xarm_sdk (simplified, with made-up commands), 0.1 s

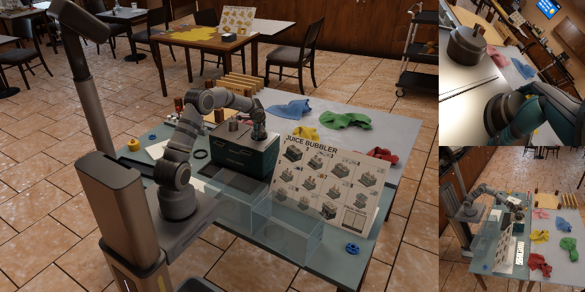R 627 15 189, -1 0 -100, 96 26 -1, 81, tips 12 -10 103, 18 89 104, 3 90 105. Base. Camera -492 -683 1005, 63 54 -55, 61 -79 -7
arm.set_servo_cartesian([627.2, 15.3, 189.2, -179.7, -0.1, 105.3])
arm.set_gripper_position(850)
arm.move_thumb(12.4, -10.4, 103.0)
arm.move_index(17.7, 89.3, 104.1)
arm.move_middle(3.3, 89.7, 105.3)
base.move(0.0, 0.0, 0.0)

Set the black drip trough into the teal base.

arm.set_servo_cartesian([615.3, 28.6, 224.1, -179.7, -0.1, 105.3])
arm.move_thumb(12.4, -10.6, 103.0)
arm.move_index(17.6, 88.7, 104.2)
arm.move_middle(3.3, 90.1, 105.2)
base.move(0.1, -0.2, 0.0)
